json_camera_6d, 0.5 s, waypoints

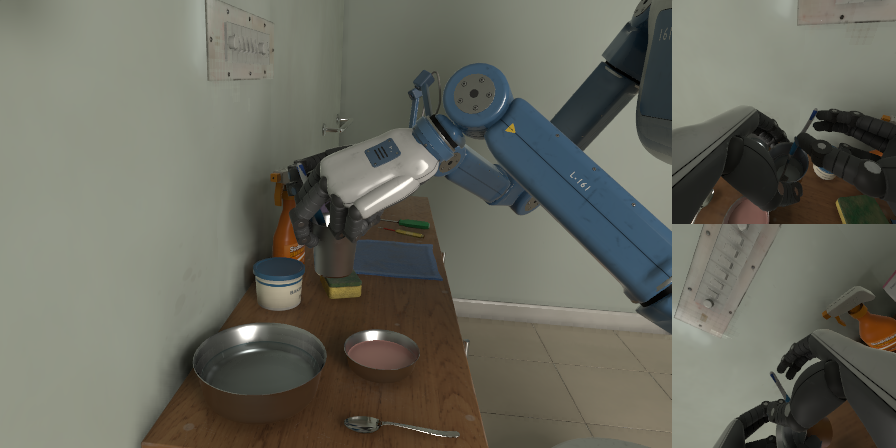R -27 -74 788, -43 32 -84, -87 9 48, 56, tips 21 28 177, 34 105 178, 9 105 178, -14 58 94, -30 56 85. L -1 6 756, -26 66 70, 91 -9 41, 64, tips 21 -22 177, 33 -108 178, 9 -107 178, -14 -61 80, -31 -60 73. Camera 413, 4 -96 -29
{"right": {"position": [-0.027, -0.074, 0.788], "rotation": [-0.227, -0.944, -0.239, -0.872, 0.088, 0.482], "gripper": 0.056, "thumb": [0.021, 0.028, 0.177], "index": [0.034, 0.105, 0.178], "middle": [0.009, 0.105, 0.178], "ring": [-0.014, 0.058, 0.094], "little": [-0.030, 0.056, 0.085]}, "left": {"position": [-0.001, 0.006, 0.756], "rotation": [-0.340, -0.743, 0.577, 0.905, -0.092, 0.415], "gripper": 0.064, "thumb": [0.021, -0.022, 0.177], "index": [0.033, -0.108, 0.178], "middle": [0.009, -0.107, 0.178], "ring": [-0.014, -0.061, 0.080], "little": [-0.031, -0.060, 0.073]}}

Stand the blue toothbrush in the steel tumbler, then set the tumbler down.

{"right": {"position": [-0.014, -0.111, 0.831], "rotation": [-0.227, -0.944, -0.240, -0.873, 0.088, 0.480], "gripper": 0.055, "thumb": [0.021, 0.028, 0.177], "index": [0.034, 0.105, 0.178], "middle": [0.008, 0.105, 0.178], "ring": [-0.014, 0.058, 0.093], "little": [-0.031, 0.056, 0.084]}, "left": {"position": [0.009, 0.034, 0.790], "rotation": [-0.340, -0.743, 0.577, 0.905, -0.092, 0.415], "gripper": 0.049, "thumb": [0.023, -0.040, 0.174], "index": [0.032, -0.098, 0.177], "middle": [0.009, -0.098, 0.176], "ring": [-0.014, -0.062, 0.079], "little": [-0.031, -0.060, 0.073]}}
